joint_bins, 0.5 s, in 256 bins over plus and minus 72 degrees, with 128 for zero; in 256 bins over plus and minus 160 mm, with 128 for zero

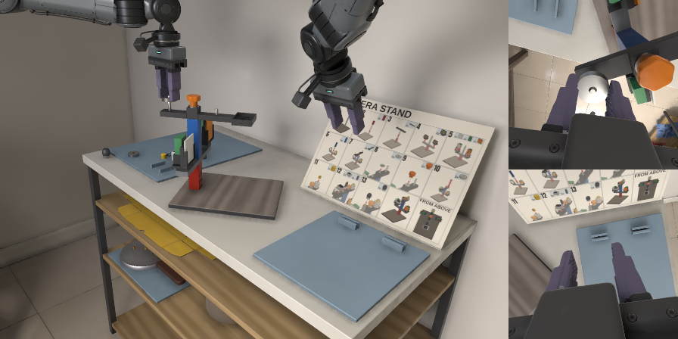R joints -11 65 -43 119 -2 -47 73, 351 -311 277, 53 0 -85, 0 -100 0, 43. L joints -27 24 -37 126 16 -91 33, 198 136 275, 1 0 -100, 10 -100 0, 35. Torso joints 761. Base. Camera -359 -756 511, 65 65 -39, 72 -69 4

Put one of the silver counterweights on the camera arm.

128 128 128 128 128 128 128 116 127 124 130 120 128 135 125 124 128 128 128 128
